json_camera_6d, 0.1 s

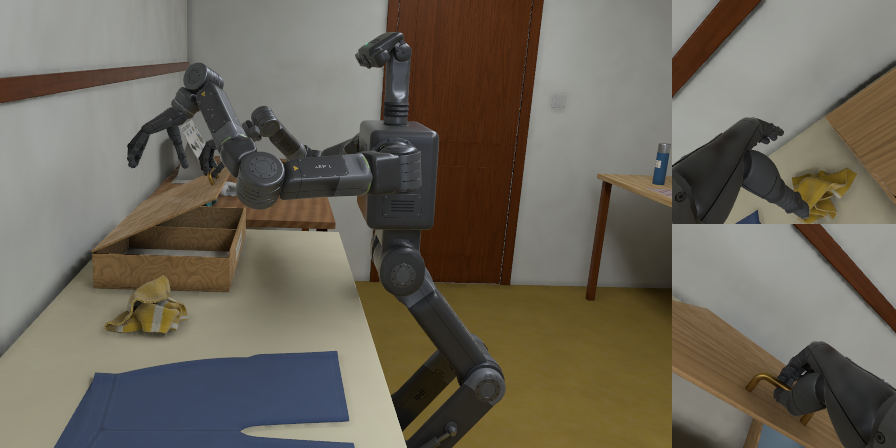R -372 -154 2018, -34 92 21, -94 -32 -15, 5, tips 14 37 124, 18 57 126, 3 58 126, -13 58 122, -27 53 109. L -420 -146 1617, -5 97 24, 100 3 8, 96, tips 15 12 123, 21 -106 124, 4 -106 125, -13 -107 122, -28 -104 102. Base. Camera 1447, 5 -97 -24
{"right": {"position": [-0.372, -0.154, 2.018], "rotation": [0.070, 0.246, -0.967, -0.937, -0.316, -0.148], "gripper": 0.005, "thumb": [0.014, 0.037, 0.124], "index": [0.018, 0.057, 0.126], "middle": [0.003, 0.058, 0.126], "ring": [-0.013, 0.058, 0.122], "little": [-0.027, 0.053, 0.109]}, "left": {"position": [-0.420, -0.146, 1.617], "rotation": [-0.066, -0.240, 0.968, 0.996, 0.034, 0.077], "gripper": 0.096, "thumb": [0.015, 0.012, 0.123], "index": [0.021, -0.106, 0.124], "middle": [0.004, -0.106, 0.125], "ring": [-0.013, -0.107, 0.122], "little": [-0.028, -0.104, 0.102]}, "base": [0.000, 0.000, 0.000]}

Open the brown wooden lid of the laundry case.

{"right": {"position": [-0.381, -0.171, 2.014], "rotation": [0.061, 0.242, -0.968, -0.944, -0.301, -0.135], "gripper": 0.000, "thumb": [0.018, 0.064, 0.112], "index": [0.020, 0.039, 0.119], "middle": [0.004, 0.049, 0.122], "ring": [-0.012, 0.051, 0.119], "little": [-0.027, 0.053, 0.109]}, "left": {"position": [-0.420, -0.146, 1.616], "rotation": [-0.066, -0.241, 0.968, 0.997, 0.033, 0.077], "gripper": 0.096, "thumb": [0.015, 0.012, 0.123], "index": [0.021, -0.106, 0.124], "middle": [0.004, -0.106, 0.125], "ring": [-0.013, -0.107, 0.122], "little": [-0.028, -0.104, 0.102]}, "base": [0.000, 0.000, 0.000]}
